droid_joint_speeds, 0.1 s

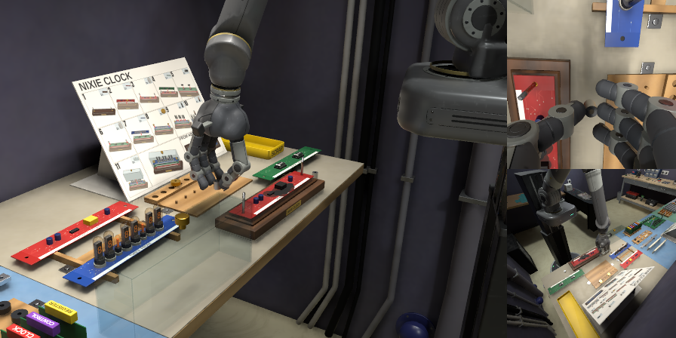R joints -11 39 -2 121 -10 17 26, 522 69 97, 9 -3 -100, 96 -25 10, 13, tips 0 -19 175, 30 14 177, 0 17 179, -30 13 177. Torso joints 891. Base. Camera 135 1078 541, 27 -89 -36, -95 -30 3

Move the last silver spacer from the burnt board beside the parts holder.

[0.20, 0.46, 0.04, -0.45, -0.03, -0.03, -0.13, 1.00, 0.000, 0.000, 0.000, 0.000, 0.000, 0.000, 0.000, 0.000, 0.000, 0.000, 0.000, 0.000, 0.001, 0.000, 0.000, 0.00]
